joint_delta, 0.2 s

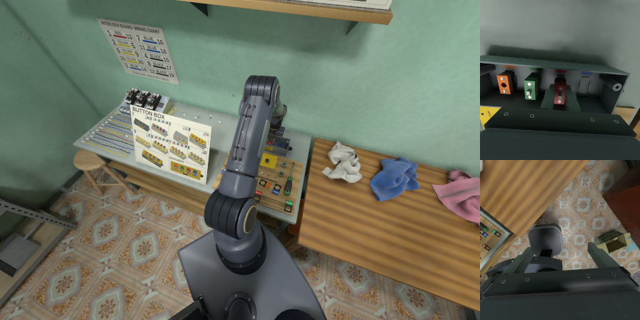R joints 3 2 15 97 -20 86 14, 375 -240 1176, 0 0 -100, 0 -100 0, 110. L joints 33 50 -10 72 -12 46 9, 470 522 818, -1 0 -100, 64 -77 0, 19. Torso joints 556. Base. Head 60 55. Camera 8 62 1558, 29 49 -82, 86 -50 0

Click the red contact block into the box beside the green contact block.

R500501500499500501500500 L500503500498500496501481 B500500500
